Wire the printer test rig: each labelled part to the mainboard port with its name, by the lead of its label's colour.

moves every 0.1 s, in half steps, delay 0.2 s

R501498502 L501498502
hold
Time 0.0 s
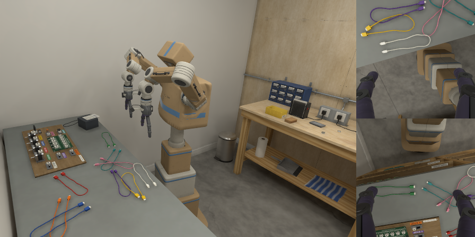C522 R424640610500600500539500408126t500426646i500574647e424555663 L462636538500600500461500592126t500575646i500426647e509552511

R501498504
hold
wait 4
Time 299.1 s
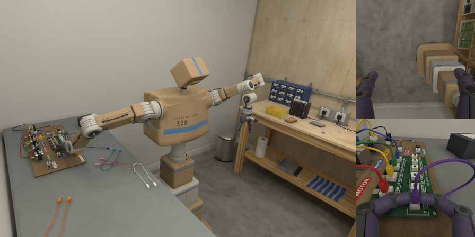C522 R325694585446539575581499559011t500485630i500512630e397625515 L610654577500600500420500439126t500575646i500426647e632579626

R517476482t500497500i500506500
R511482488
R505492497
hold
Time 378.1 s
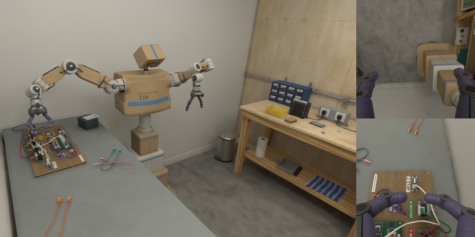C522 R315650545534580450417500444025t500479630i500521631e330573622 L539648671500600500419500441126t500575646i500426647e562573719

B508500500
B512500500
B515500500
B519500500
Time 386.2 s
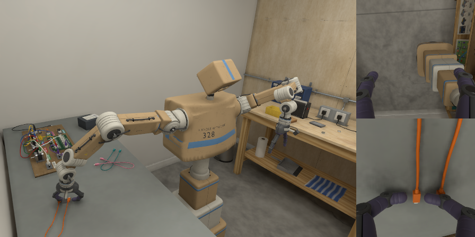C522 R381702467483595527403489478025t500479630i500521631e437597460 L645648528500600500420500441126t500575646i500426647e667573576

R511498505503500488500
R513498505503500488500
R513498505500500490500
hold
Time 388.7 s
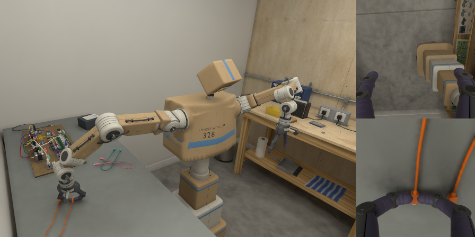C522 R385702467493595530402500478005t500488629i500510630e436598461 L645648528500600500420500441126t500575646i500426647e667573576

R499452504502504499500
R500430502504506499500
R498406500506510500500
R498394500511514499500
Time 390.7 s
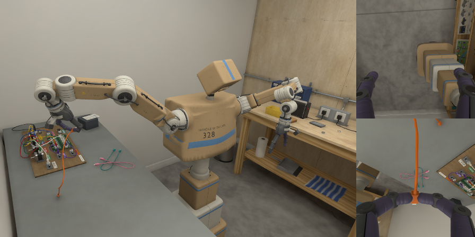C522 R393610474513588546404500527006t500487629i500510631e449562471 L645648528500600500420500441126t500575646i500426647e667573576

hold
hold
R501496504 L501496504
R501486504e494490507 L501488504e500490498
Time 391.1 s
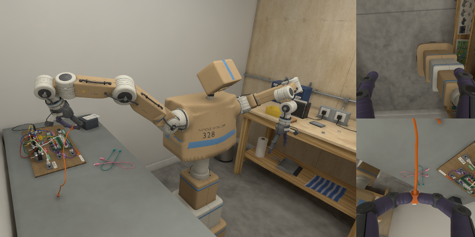C522 R393609474513588546404500527006t500487630i500510631e449562471 L645648527500600500420500441126t500575646i500426647e667573576

R499474504e491474512 L501474502e499476498
R499460504e488462514 L500460502e499462498
R499452504e488458514 L499452504e497454497
R501444504e488458514 L499446504e496452499
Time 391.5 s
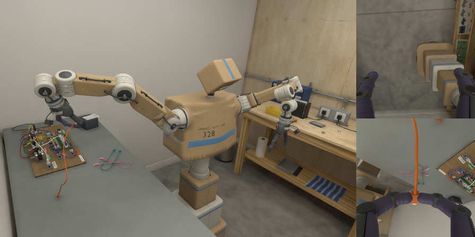C522 R393606474513588547404500527006t500487630i500510631e448558473 L645644527500600500420500441126t500575646i500426647e667569576

R501448504e491460512 L501448502e498454500
R501452504e492462508 L501454502e499458498
R501458502e493462504 L501460502e499460498
R501458502e493462504 L499458504e499458498
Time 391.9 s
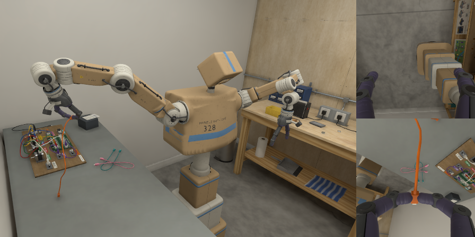C522 R393596474512588546404499527006t500487630i500510631e446549475 L645634528500600500420500441126t500575646i500426647e666559576

R501460504e493462504 L499460504e500460498
R501456504e492460506 L501458504e500458498
R501456504e493460504 L501458504e500458498
R501452504e492462506 L501454502e499456498
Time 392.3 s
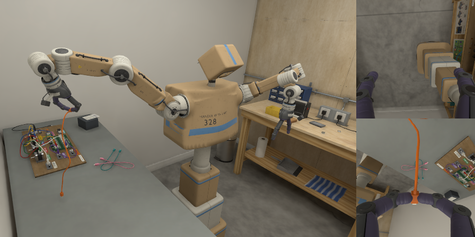C522 R393587474513588547404500527006t500487630i500510631e445541477 L645626528500600500420500441126t500575646i500426647e666551576

R501454504e492464506 L500456502e499458498
R501460504e493464504 L501460504e499460498
R501460504e493464504 L501460504e500460498
R501458504e490464506 L501458504e500460498
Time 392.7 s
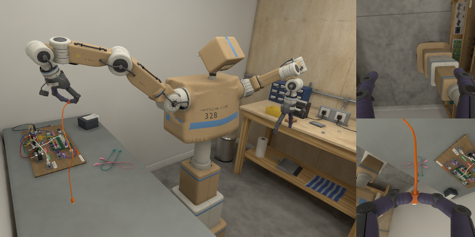C522 R393578474513588546404500527006t500487630i500510631e444533478 L645617527500600500420500441126t500575646i500426647e666542576

R501458504e490464506 L499460504e501460496
R501470504e490466506 L499472504e503466495
R501482504e488482505 L501484502e501478496
Le500492498
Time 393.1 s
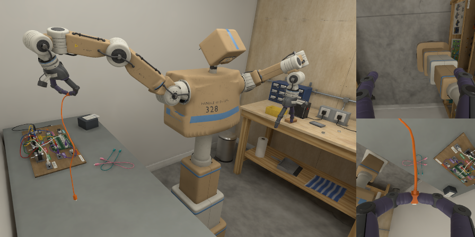C522 R393570474512588546404499527006t500487630i500510631e442525480 L645609528500600500420500441126t500575646i500426647e666534576

hold
hold
L501496504
hold
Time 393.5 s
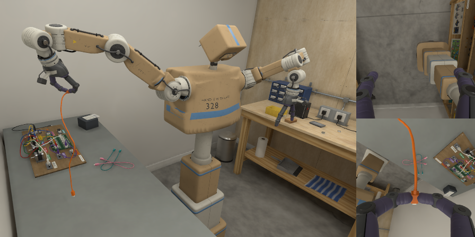C522 R393569474513588546404500527006t500487630i500510631e441524480 L645608527500600500420500441126t500575646i500426647e667533576

hold
Rt500515490i500475481
hold
hold
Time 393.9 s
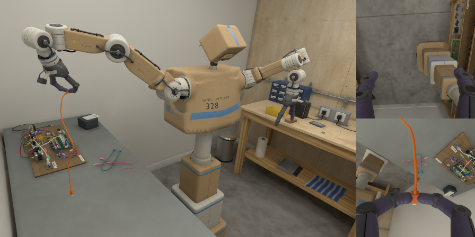C522 R393569474513588546404500527006t500487630i500510631e441524480 L645608527500600500420500441126t500575646i500426647e667533576

hold
hold
hold
hold
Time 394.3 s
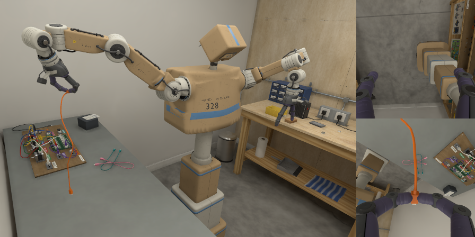C522 R393569474513588546404500527006t500487630i500510631e441524480 L645608527500600500420500441126t500575646i500426647e667533576

hold
hold
hold
hold
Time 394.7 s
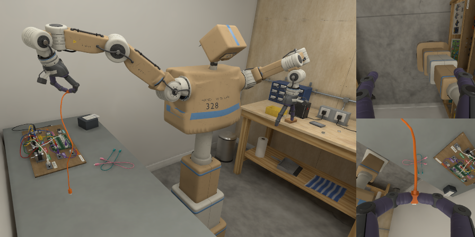C522 R393569474513588546404500527006t500487630i500510631e441524480 L645608527500600500420500441126t500575646i500426647e667533576

hold
hold
hold
hold
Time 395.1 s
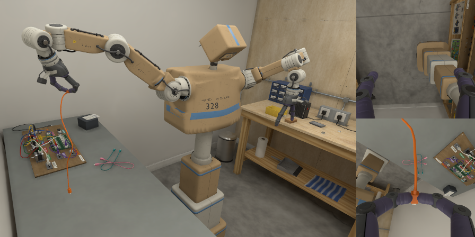C522 R393569474513588546404500527006t500487630i500510631e441524480 L645608527500600500420500441126t500575646i500426647e667533576

hold
hold
hold
hold
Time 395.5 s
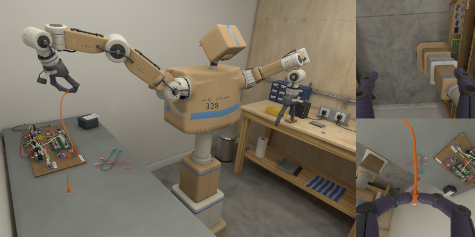C522 R393569474513588546404500527006t500487630i500510631e441524480 L645608527500600500420500441126t500575646i500426647e667533576

hold
hold
hold
hold
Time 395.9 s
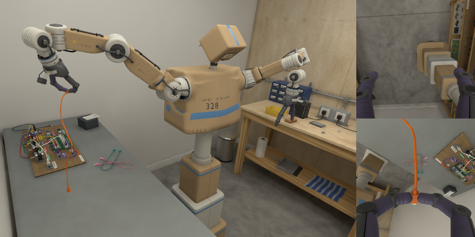C522 R393569474513588546404500527006t500487630i500510631e441524480 L645608527500600500420500441126t500575646i500426647e667533576

hold
hold
hold
hold
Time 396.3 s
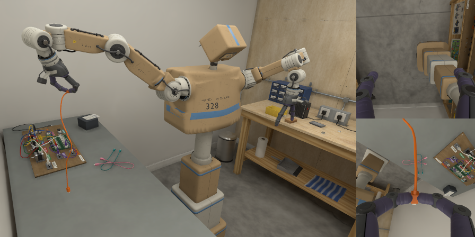C522 R393569474513588546404500527006t500487630i500510631e441524480 L645608527500600500420500441126t500575646i500426647e667533576

hold
hold
hold
hold
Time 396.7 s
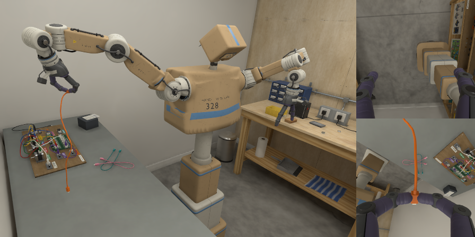C522 R393569474513588546404500527006t500487630i500510631e441524480 L645608527500600500420500441126t500575646i500426647e667533576

hold
hold
hold
hold
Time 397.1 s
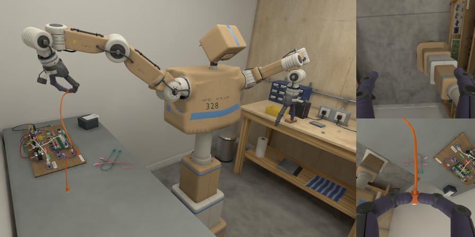C522 R393569474513588546404500527006t500487630i500510631e441524480 L645608527500600500420500441126t500575646i500426647e667533576

hold
hold
hold
hold
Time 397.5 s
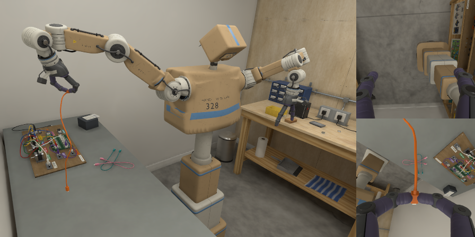C522 R393569474513588546404500527006t500487630i500510631e441524480 L645608527500600500420500441126t500575646i500426647e667533576

hold
hold
hold
hold
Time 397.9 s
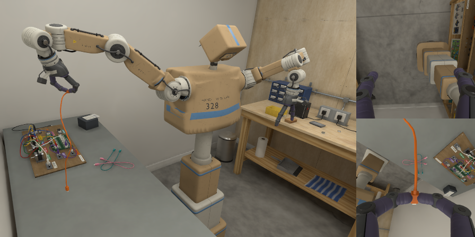C522 R393569474513588546404500527006t500487630i500510631e441524480 L645608527500600500420500441126t500575646i500426647e667533576

hold
B496501500
B489503500
B481504500
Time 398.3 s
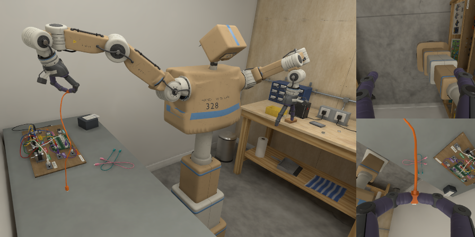C522 R393569474513588546404500527006t500487630i500510631e441524481 L645608528500600500420500441126t500575646i500426647e666533576

B474506500
B467507500
R499498504 B461509500
B455510500
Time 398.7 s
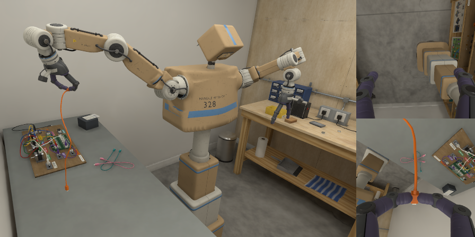C522 R389569484513588546404500527006t500487630i500510631e437524491 L640608538500600500420500441126t500575646i500426647e662533587

B450512500
B445513500
B440514500
B436514500
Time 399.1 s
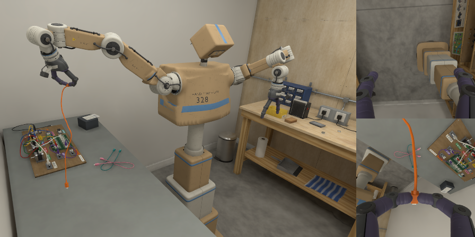C522 R381569503513588546404500527006t500487630i500510631e428524510 L632608557500600500420500441126t500575646i500426647e654533606

B432515500
B430516500
B429516500
B428516500
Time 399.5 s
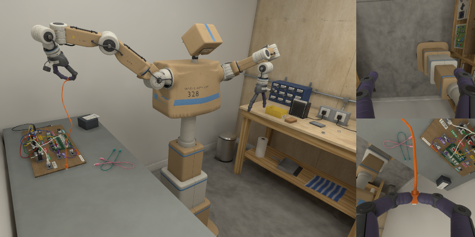C522 R369569530513588546404500527006t500487630i500510631e417524536 L620608583500600500420500441126t500575646i500426647e642533632

B426517500
B428517500
B427517500
B427516500
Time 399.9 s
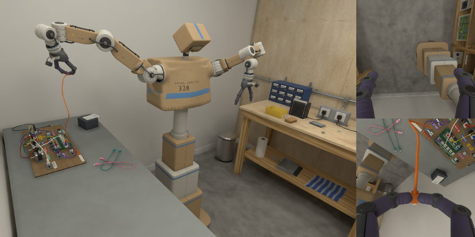C522 R357569558513588546404500527006t500487630i500510631e405524564 L608608612500600500420500441126t500575646i500426647e630533660

B430516500
B434515501
B438514501
B442513500
